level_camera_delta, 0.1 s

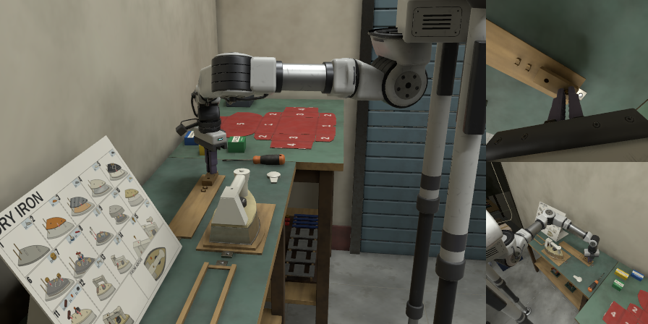R -110 564 1431, 0 100 0, -56 0 83, 8. Base. Camera 1399, -1 36 93, 100 3 0

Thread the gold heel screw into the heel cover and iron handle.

R501477497500499500497 B500500500
